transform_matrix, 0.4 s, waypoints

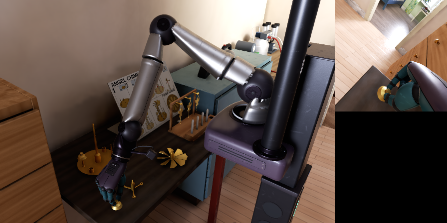R 310 407 61, 0 0 -100, -13 99 0, 1, tips 15 34 124, 16 55 125, 7 44 67, -10 40 59, -21 40 54. Base. Camera -196 796 740, 53 -69 -49, -79 -62 2
matrix: -0.991 -0.132 0.002 0.310 -0.132 0.991 0.004 0.407 -0.002 0.004 -1.000 0.061; gripper: 0.001; thumb: 0.015 0.034 0.124; index: 0.016 0.055 0.125; middle: 0.007 0.044 0.067; ring: -0.010 0.040 0.059; little: -0.021 0.040 0.054
base: 0.000 0.000 0.000

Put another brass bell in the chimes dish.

matrix: -0.941 0.337 0.001 0.384 0.337 0.941 0.006 0.302 0.000 0.006 -1.000 0.091; gripper: 0.000; thumb: 0.016 0.045 0.121; index: 0.018 0.044 0.121; middle: 0.007 0.044 0.063; ring: -0.010 0.041 0.057; little: -0.021 0.040 0.051
